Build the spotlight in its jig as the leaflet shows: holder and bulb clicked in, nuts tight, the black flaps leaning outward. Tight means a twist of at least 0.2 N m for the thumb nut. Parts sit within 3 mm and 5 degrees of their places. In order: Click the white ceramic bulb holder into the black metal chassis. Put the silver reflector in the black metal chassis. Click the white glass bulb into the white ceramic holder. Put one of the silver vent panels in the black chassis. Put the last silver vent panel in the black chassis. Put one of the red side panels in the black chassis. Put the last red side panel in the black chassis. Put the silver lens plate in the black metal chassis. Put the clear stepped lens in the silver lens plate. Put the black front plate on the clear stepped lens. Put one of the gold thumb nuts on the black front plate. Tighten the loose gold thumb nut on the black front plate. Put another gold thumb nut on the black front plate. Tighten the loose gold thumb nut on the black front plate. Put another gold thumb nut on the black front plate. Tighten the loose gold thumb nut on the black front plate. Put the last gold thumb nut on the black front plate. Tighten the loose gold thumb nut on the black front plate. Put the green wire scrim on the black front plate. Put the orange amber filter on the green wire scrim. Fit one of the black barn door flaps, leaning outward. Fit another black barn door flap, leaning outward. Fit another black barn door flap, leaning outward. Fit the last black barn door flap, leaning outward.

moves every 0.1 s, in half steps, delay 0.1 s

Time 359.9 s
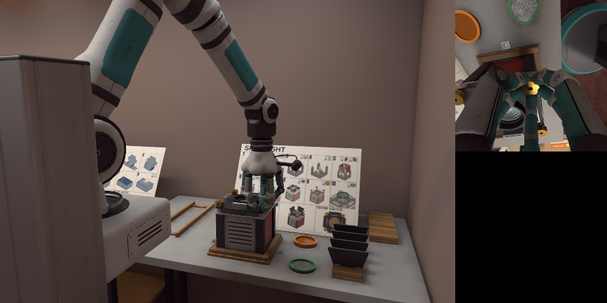C510 R521577479500600500400500503019t500482646i516494647m511513646r490515647l482496647e467446427

R499498498500606500500l530506480
R499498498500606500500m481480481l530505480
R501498498500604500500i473512479
R501498498500604500500
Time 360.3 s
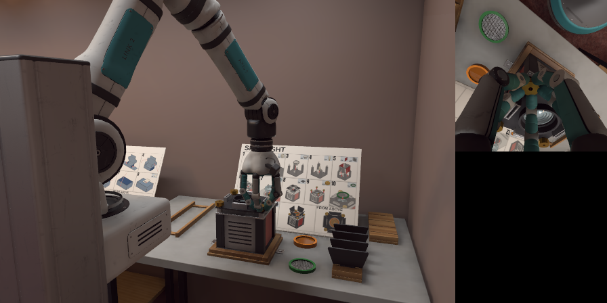C510 R521577479499600500431500572019t500482646i515494647m511513646r490515646l482496646e467446427

R501498498500606500500
R501498498500606500500
R501498498500606500500
R501498498500606500500
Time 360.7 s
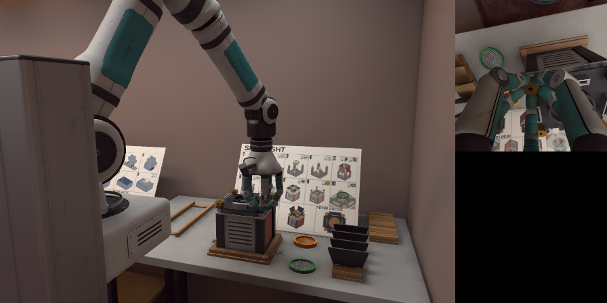C510 R521577479500600500511500599019t500482646i516495646m511513646r490515646l482495646e467446427

R501498498500604500500m481481481l530505480
R501498498500604500500
R501498498500606500500
R501498496500606500500
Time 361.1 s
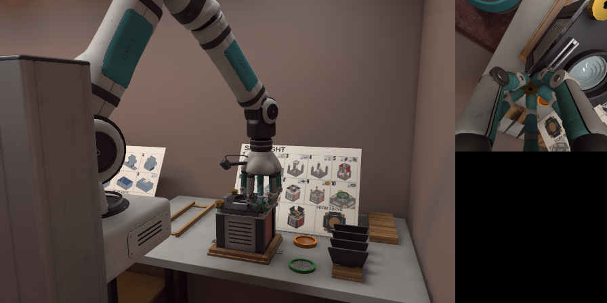C510 R521577479500600500571500570019t500482646i516495646m510513646r489515646l483495646e467446427

R501498496500606500500
R501498496500606500500
R501498496500604500500
R499498496502604499500
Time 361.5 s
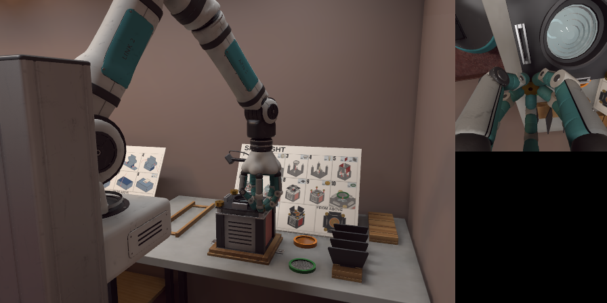C510 R521577479500600500600500490019t500482646i516495646m510514646r489514646l483495646e467446427

R499498496502606499500
R499498496500606500500
R499498496500606500500
R499498496500606500500
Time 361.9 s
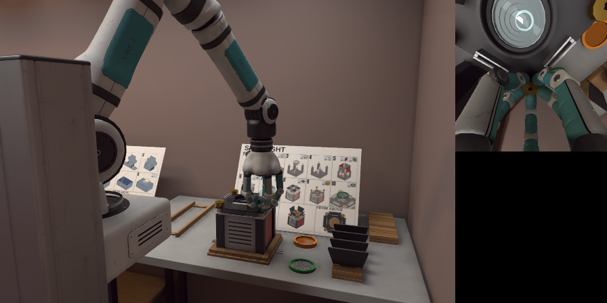C510 R521577479500600500571500430019t500482646i516495646m510514646r489514647l483495646e467446427

R499498496500606500500
R499498496500604500500
R497498497500604500500i473510480m481481482r518476480l530505480
R498498499500606500500
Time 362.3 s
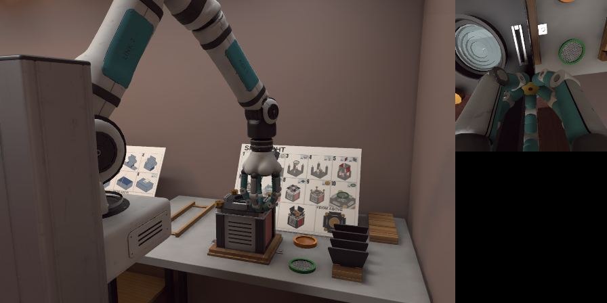C510 R521577479500600500492500400019t500482646i516495646m510514646r489514646l482495646e467446427

R498496499500596500500
R498496499500558500500
hold
hold
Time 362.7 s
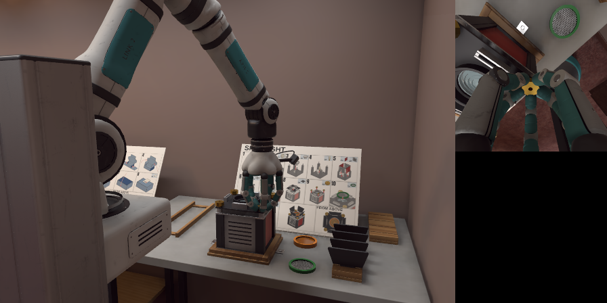C510 R521577479499600500442500419019t500482646i516495646m510514646r489514647l483494646e467446427

Rt500518489i474510482m483481483r517477481l529506481
Rt500509495i487505492m490491493r509488492l515502492
Rt500499500i499500500m499500500r500499500l501500500
R498498499500496500500i501500500m500501500r500501500l499500500
R499498498500494500500
R499498498500486500500t500500499i500500499m500500499r500500499l500500499
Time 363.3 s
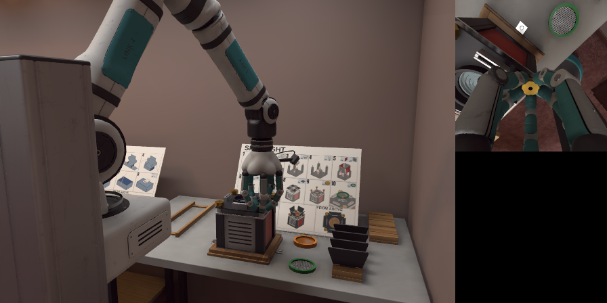C510 R521577479500600500442500419023t500480646i517494647m511515647r488516647l481494647e467446427

R499498498500472500500t500499499i501500499m500501499r499501499l499499499
R498498499500440500500t500497499i503499499m502502499r498502499l497499499
R499498498500410500500t500497500m502502500r498503500
R499498498500396500500t500498500r499502500
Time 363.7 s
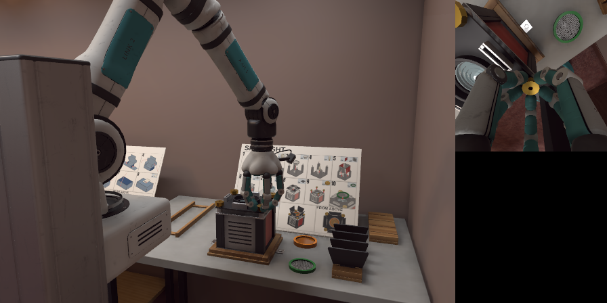C510 R521577479500600500463499407025t500479645i519494647m512516646r487517646l480493646e467446427

R499498498500392500500i502499500
R499500498500392500500t500500501i502499500m501501500r500501500
R499498498500392500500
R499498498500392500500t500500501m501501501
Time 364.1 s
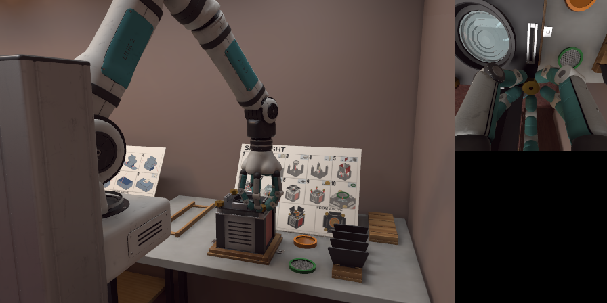C510 R521577479500600499539499408030t500477646i522493646m513518646r486519646l478493646e467446427

R499498498502392499500t500499500
R499498498500394500500
R501498498500394500500
R501500498500392500500
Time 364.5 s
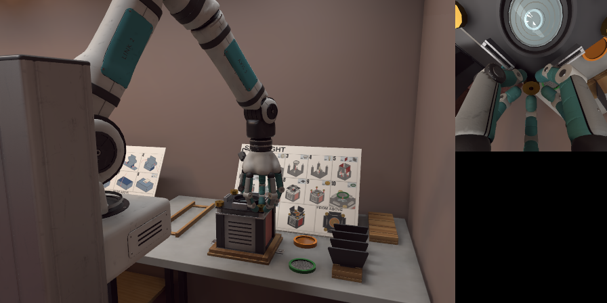C510 R521577479500600500596499473032t500476646i523493646m514519647r486519646l478493646e467446427

R499500498500392500500
R499498498500392500500
R499498498500392500500
R499498498500394500500
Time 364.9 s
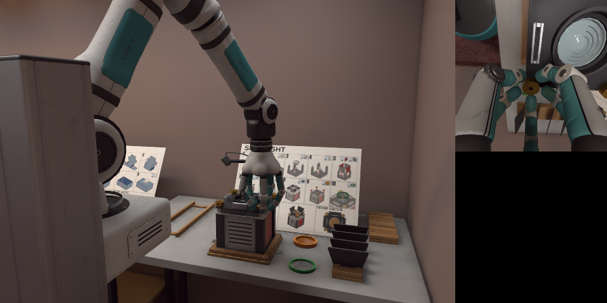C510 R521577479500600500591500541032t500476646i523493646m514519647r486519646l478493646e467446427

R499498498500394500500
R499498498500392500500
R499498498500392500500
R499498498500392500500
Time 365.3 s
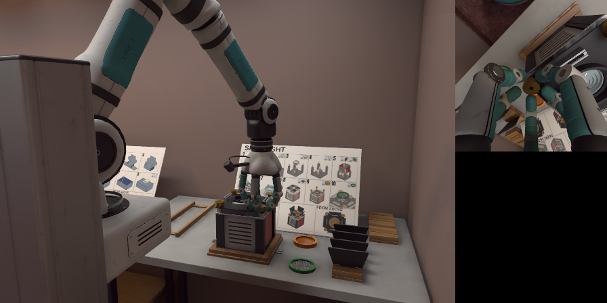C510 R521577479500600501535499594032t500476646i523493646m514519647r486519646l478493646e467446427

R499498498500392500500
R499498498499392498500
R499498498499392498500
R499498496500392500500
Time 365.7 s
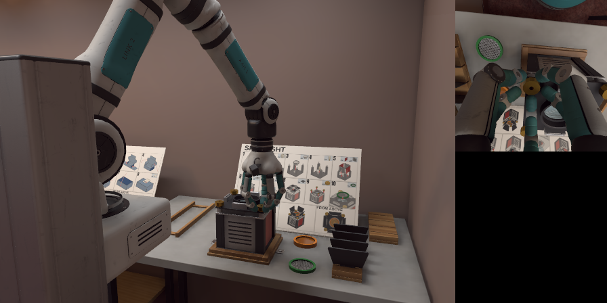C510 R521577479500600500457500590032t500476646i523493646m514519647r486519646l478493646e467446427

R499498496500394500500
R499498498500394500500
R499498498500392500500
R499498498500394500500
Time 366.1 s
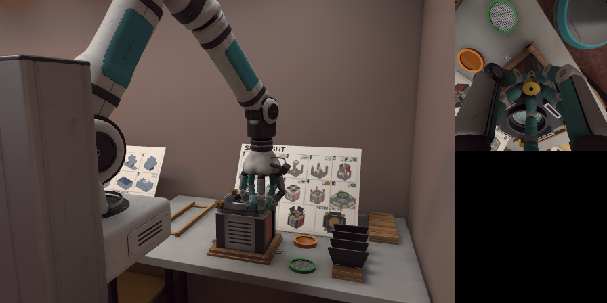C510 R521577479500600500403500523032t500476646i523493646m514519647r486519646l478493646e467446427

R499498498500424500500
R499498498500466500500
hold
hold
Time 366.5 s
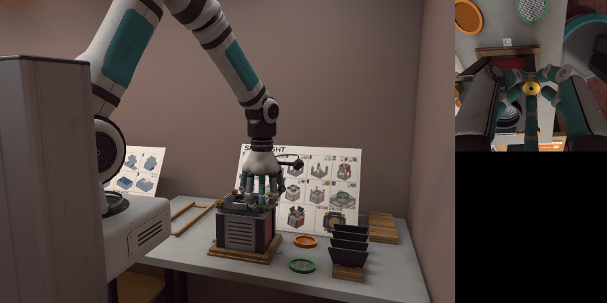C510 R521577479499600500402499479032t500476646i523493646m514519647r486519646l478493646e467446427

Rt500502500i499501500m498498499r501498500l501500500
R499498498500502500500t500504500i496501500m496496499r503496500l504501500
R499498498500504500500t500504500m497496500
R499500498500506500500t500504500i496501500m497497500r503496500l504501500
R499500498500514500500t500504500i496501500m501501500r500499500l504501500
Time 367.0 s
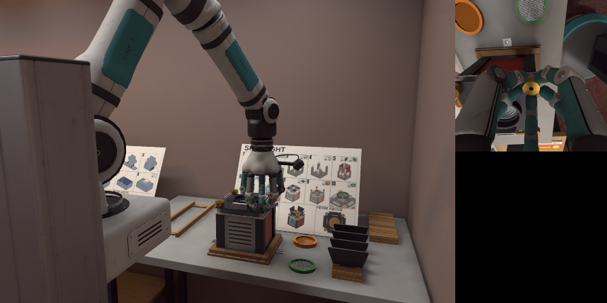C510 R521577479499600500402499481024t500480646i519493646m512516647r488517647l480494646e467446427

R499498498500528500500t500504500i496502500l499500500
R499498498500560500500t500503499i495502498m496494497r504494497l505502498
R499500496500590500500t500510493i485506490m489484490r511484489l516505490
R499500496502606499500t500517489i476509483m484478484r517476482l524508484
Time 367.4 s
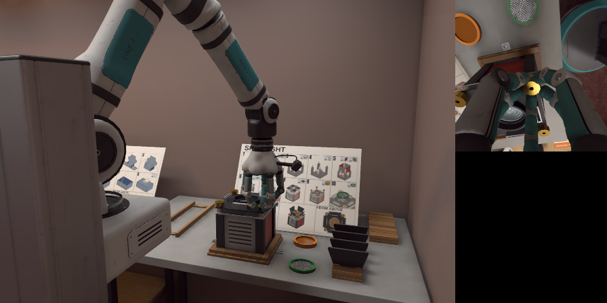C510 R521577479499600500400499505023t500482647i518494647m512516646r488517647l481494646e467446427

R499498498502610499500t500519487i474510480m483477481r518475479l526509481
R499496498500608500500t500518489m483477482r517475480l525509483
R499496498500606500500i475510482
R499496498500604500500m484477482
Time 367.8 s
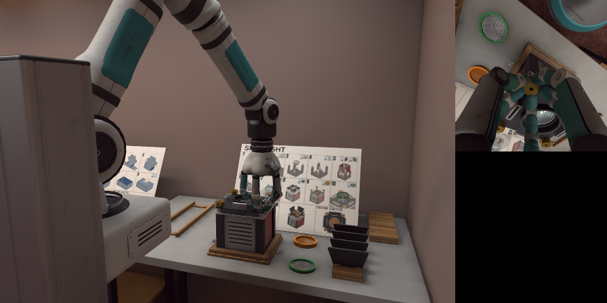C510 R521577479499600500440499580019t500483645i516493645m510515646r490515646l484494645e467446427

R499496498500604500500r516475480l524510483
R500496500500604500500
R500496500500604500500
R501496498500604500500
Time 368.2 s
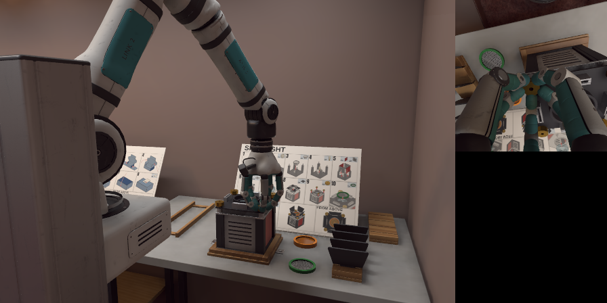C510 R521577479500600500513500599019t500483645i516493645m510514646r490515646l484494645e467446427

R501496498500604500500
R501496498500604500500i476512482
R501496498500604500500
R501496498500604500500
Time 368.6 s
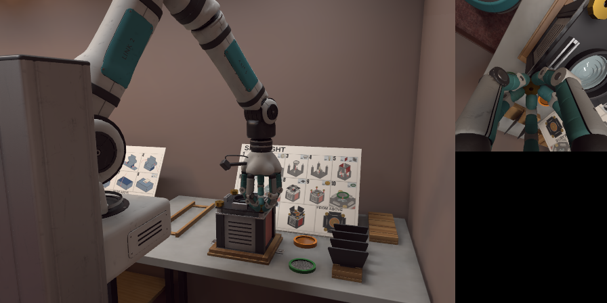C510 R521577479500600500572500570019t500483645i516493645m511514646r490515646l484494645e467446427

R501496498500604500500
R501496498500606500500
R501496498500606500500
R501496498502604499500
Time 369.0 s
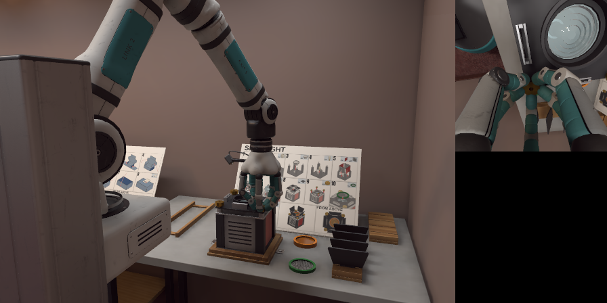C510 R521577479500600500600500500019t500483645i516493645m511514646r490515646l484494645e467446427

R501496498502604499500
R501496498500604500500i476513482r515474481
R501496498500604500500
R501496498500592500500m481479482r512473481l524506484
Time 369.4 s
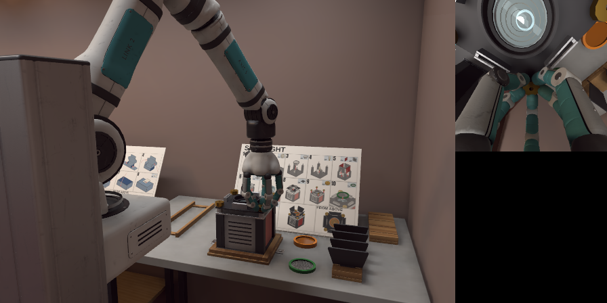C510 R521577479500600500565500424019t500483645i516493645m513512646r491516646l483498645e467446427

R501496496500554500500i477515482m479482482r511472480l526501484
Ri479518482m476485483r509471480l527497484
R499496496500504500500t500519488m476487483r508471480l527496484
Ri480519482m475487483r508470480l528495483
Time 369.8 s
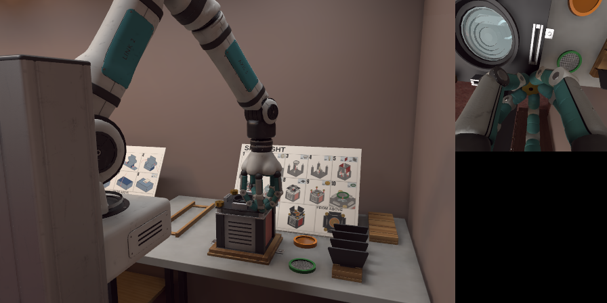C510 R521577479500600500537500407019t500483645i514490645m515509645r493516646l482500645e467446427

hold
R499496498500506500500i480520483m474487483r508470480l529494483
R499496498500526500500
R499496496500540500500i480520482r508470480l529494482
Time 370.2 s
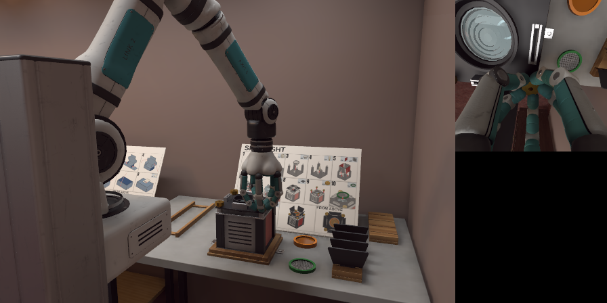C510 R521577479500600499535500406018t500483645i514491645m514510645r492516646l482498645e467446427

R499496496500528500500m474487482r508470480
Ri480520483l530493482
hold
Ri480519483m474488483l530493482
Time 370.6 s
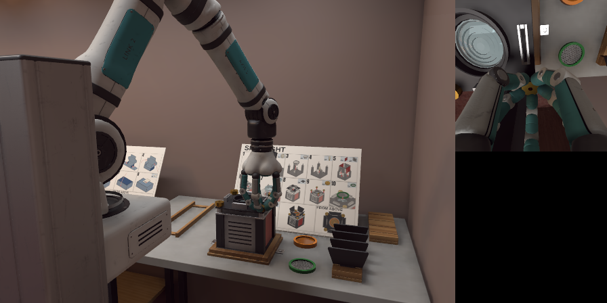C510 R521577479500600499518499402018t500482645i515493645m513511645r491515646l482497646e467446427

Rt500513493i485511489m483490489r509481488l521498488
Rt500503499i496502498m496498498r502495498l505500498
Rt500499500i500499500m501500500r501501500l500501500
R498498499i500499500
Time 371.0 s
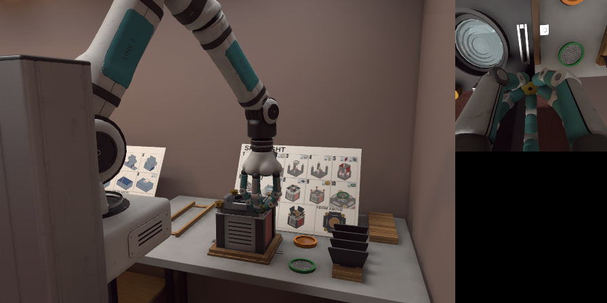C510 R521577479500600499518499402020t500481646i516493646m513511646r490515647l481496646e467446427

Rt500500499i500500499m500501499r500500499l500499499
Rt500500499i500500499m499501499r499500499l499499499
Rt500497499i503499499m501503499r497502499l497498499
R499498498t500494500i506499500m502508500r495505499l495496500
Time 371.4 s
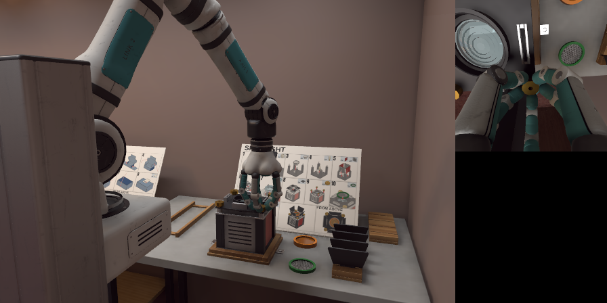C510 R521577479500600499517499402024t500480646i518492645m515513645r489517646l479496646e467446427

Ri507500501m502509501r495504500
Rt500497501i505500501m501506501r497503501l498497501
Ri502500501m500503501
hold
hold
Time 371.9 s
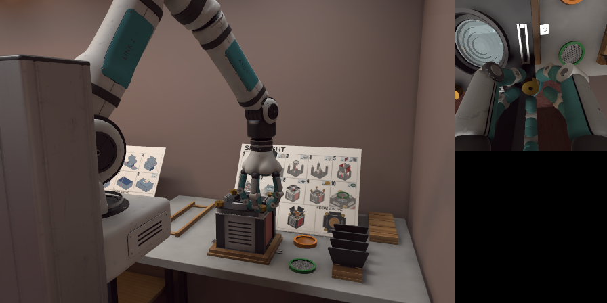C510 R521577479500600499517499402036t500474646i524492646m516521646r484521647l475492646e467446427

hold
R499492498m499500500
R499476498
R499464498
R499474498
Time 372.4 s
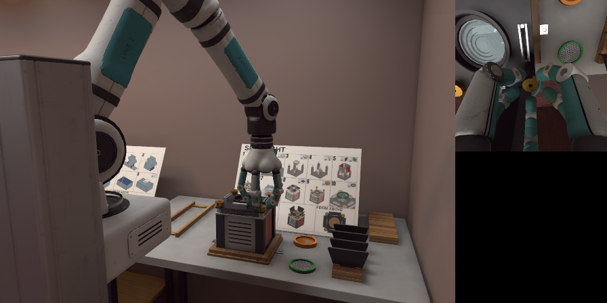C510 R521574479500600499517499402036t500474646i524492646m515521646r484521647l475492646e466445426

hold
R499500498
hold
hold
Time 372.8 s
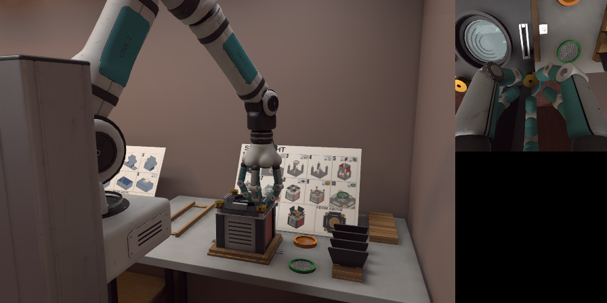C510 R521572479500600499517499402036t500474646i524492646m515521646r484521647l475492646e465444425

R509478494502496499500t500499500i501500500m501501500l499500500
R522462488502488499500t500495500i505499500m503503500r498503500l495499500
R548470477500474500500t500492500i508498500m505506500r496506500l492497500
R572494466498460501500t500490500i510497500m506508500r494509500l490497500
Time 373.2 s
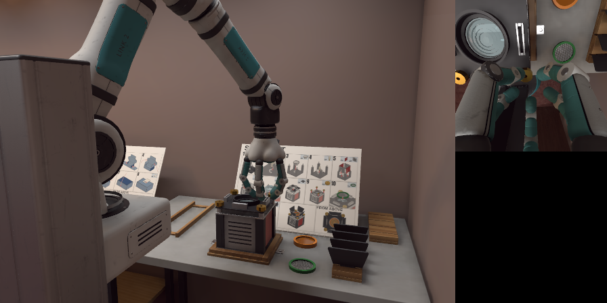C510 R524567477500600500524500403041t500471646i527491646m517523646r484523647l473492646e464443423

R585526461500454500500t500489500i511496500m507509500r493510500l489496500
R581554462500454500500t500489500i511496500m507510500r493510500l489496500
R564584468500462500500t500489500i511496500m507510500r493509500l489496500
R546604477499472498500i508497500r495507500l492497500
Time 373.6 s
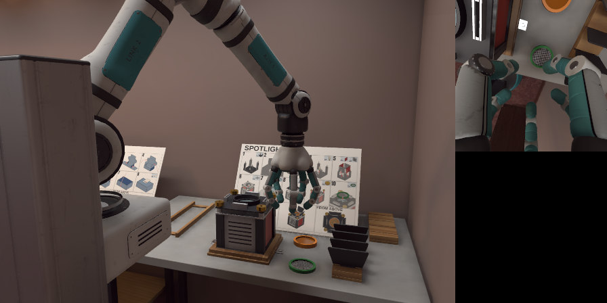C510 R541575470499600500553500416068t500457647i539487646m525534646r476534647l460487646e474448424

R527614485499484498500
R514608492501492498500
R505586495501496498500i501500500
R499560498
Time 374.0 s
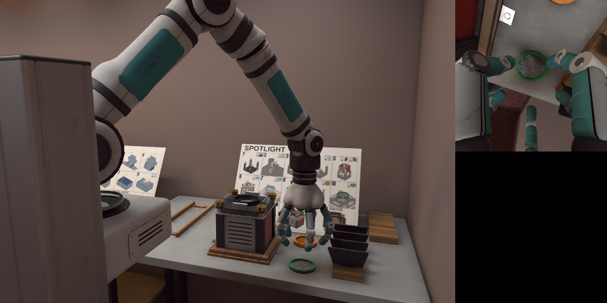C510 R547600467499600500563500422080t500452647i545485646m528539646r472539647l454485646e490461431

R498532499
hold
R498500499
hold
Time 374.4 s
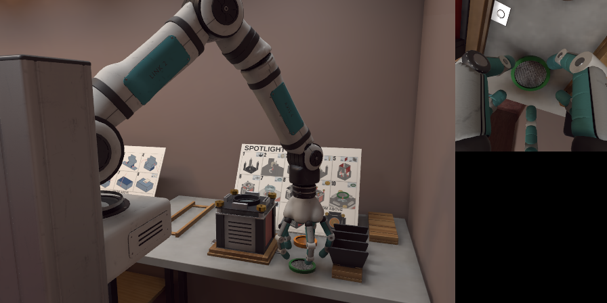C510 R547605467500600500563500422080t500452647i546485646m528539646r472539647l454485646e492464432

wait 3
R498498501
hold
R498498499
hold
hold
R499500498
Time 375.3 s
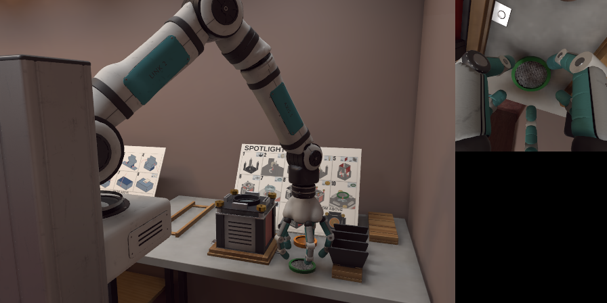C510 R547605467500600500563500422080t500452647i546485646m528539646r472539647l454485646e492463433

R499504498
R498514499
R498522501
R500524500
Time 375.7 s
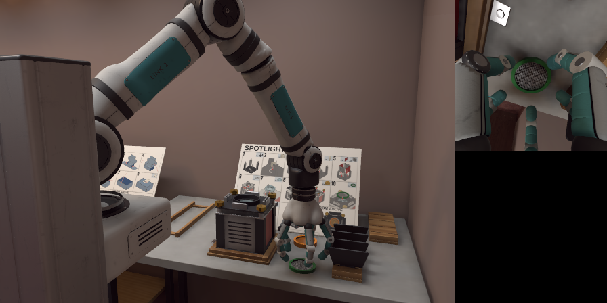C510 R547607467500600500563500422080t500452647i546485646m528539646r472539647l454485646e492464433

R499522498
R498518499
R498512499
R499506498
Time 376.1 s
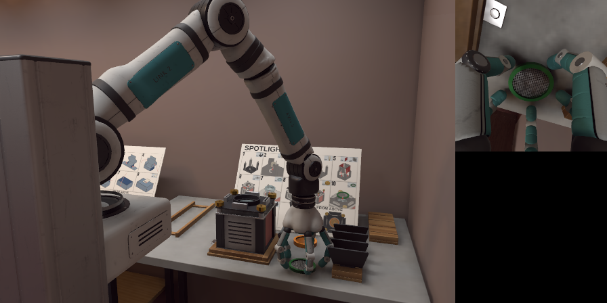C510 R547612467500600500563500422080t500452647i546485646m528539646r472539647l454485646e495467434

hold
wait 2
Rt500503500i497501500m498498500r502497500l503501500
Rt500505500i496502500m497496500r503496500l504502500
Rt500505500i496502500r503496500l504502500
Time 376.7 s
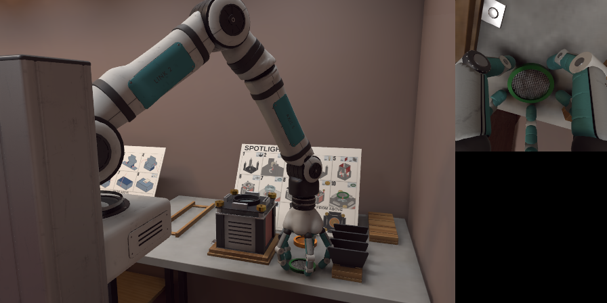C510 R547612467500600500563500422078t500453647i544485646m528538646r473538647l455485646e495468435

Rt500505500i495502500m497496500r503496500l504502500
Rt500505500i495501500m498496500r503496500l504501500
Rt500505500i495501500m498496500r503496500l504501500
Rt500505500i495501500m497496500r503496500l504501500
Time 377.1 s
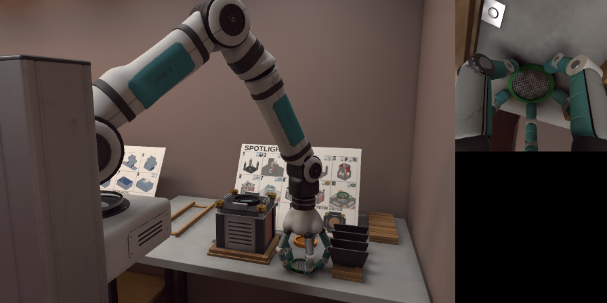C510 R547612467500600500563500422064t500460647i538488647m524533647r476533647l461488647e495468435

Rt500499500i501500500m500501500r500499500l504501500
Rt500503499i496501499m498498499r503496498l503501499
R498500499t500507498i491503498m495493498r506492497l507502498
Ri491503497
Rr505493498
Ri494502498
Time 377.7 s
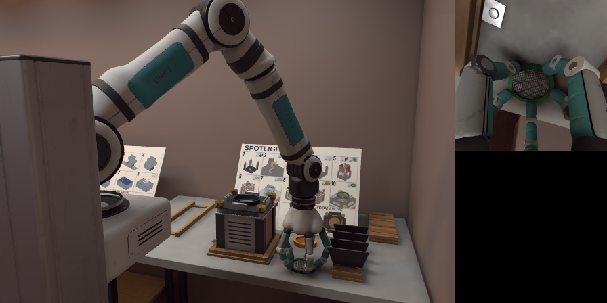C510 R547612467500600500563500422058t500463646i535489646m522530646r478530646l464488646e495468435

Rt500504499i494502499m496495498r504494498l506502499
Rt500504499i492503498m496494498r505493498l507502498
R498492499t500504499i491503498m495493498r506492498l508503498
R498468499t500505499i490503497m494492497r507491497l510503497
R498434501t500506498i489504496m493491496r507490496l511504496
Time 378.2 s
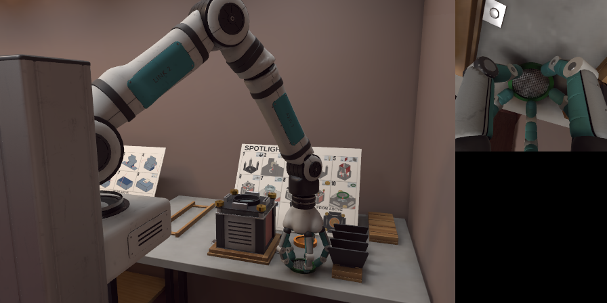C510 R547611467500600500563500422054t500467645i534489646m521529646r479529646l466489646e495467434

R494406502i487505496m492490496r508489495l512504496
R491390505t500508497i486505495m492489495r509488494l513505495
R486382510t500509496i485505494m491488494r510487493l514505494
R478380518t500510496i484506493m490487494r510486493l516506494
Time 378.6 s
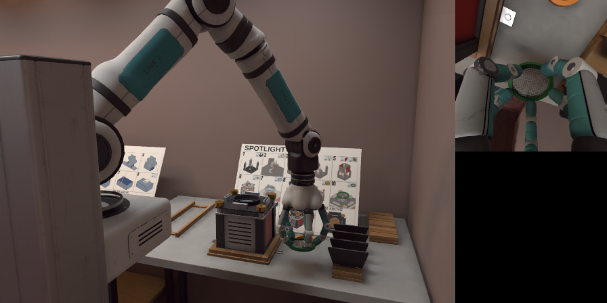C510 R546591468501600500563500422054t500467646i534488646m521529646r479529646l466488646e483454428

R470384527i483506492m489486493r511485492l517506493
R456398539t500511495i482507492m489485492r512484492l518506493
R440418553t500512495i481507491m488485492
R424446566
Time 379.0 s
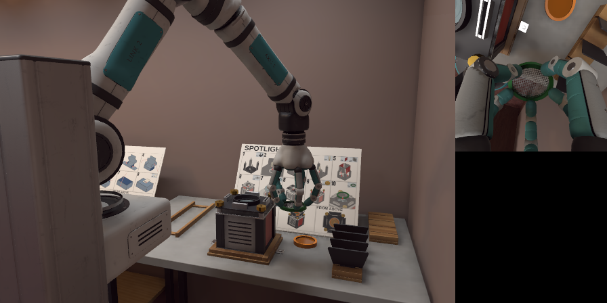C510 R540570474501600500563500422054t500467646i534488646m521528646r479529646l466488646e473447425

R414474575
R413496577
R418510572
R434520557
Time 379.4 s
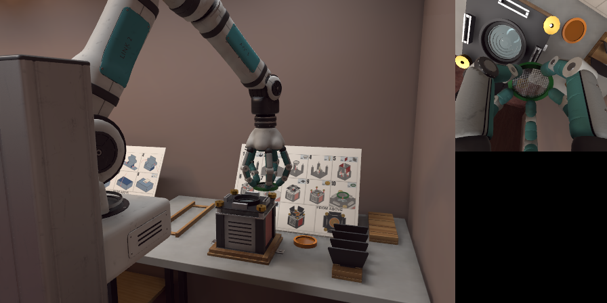C510 R523563489501600499563499422054t500467646i534488646m521529646r479529646l466488646e464445427

R456528537
R478524518
R493512504
R499504498
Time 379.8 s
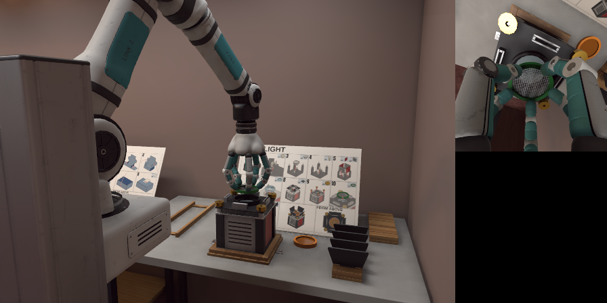C510 R512568499500600499563499422054t500467646i534488646m521529646r479529646l466488646e462446432

hold
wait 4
R501498498
hold
hold
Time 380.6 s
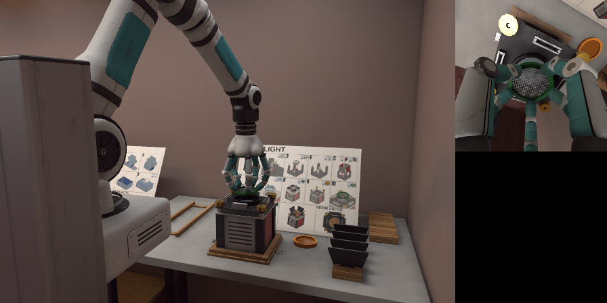C510 R512569499500600500563500422054t500467646i534488646m521529646r479529646l466488646e463447432

hold
R499506498
R499512498
R499516498
R499514498
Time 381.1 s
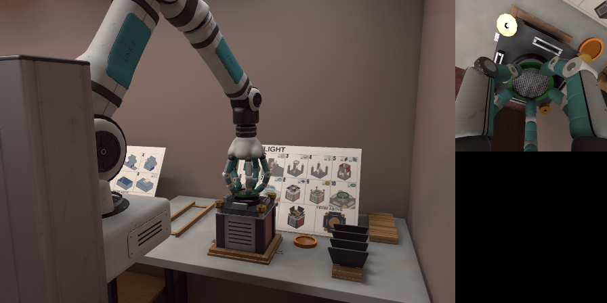C510 R512571499500600500563500422054t500467646i534488646m521529646r479529646l466488646e464447434

R499514498
R501512498
R501510498
R499506498
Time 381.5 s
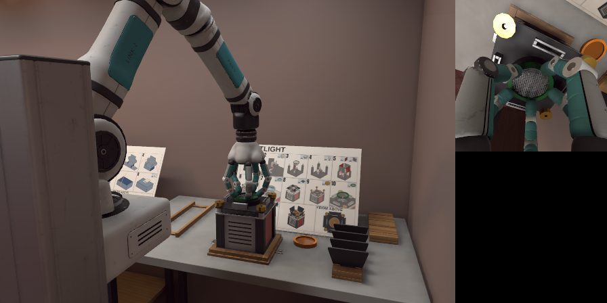C510 R512574499500600500563500422054t500467646i534488646m521529646r479529646l466488646e465448435

R499502498
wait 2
Rt500510496i483506493m490487493r511486493l516506493
Rt500502499i493503497m496495497r505494497l507503497
Rt500492501i504499500m503504500r498504500l496499500
Rt500489501i508498501m505507501r495507501l492498501
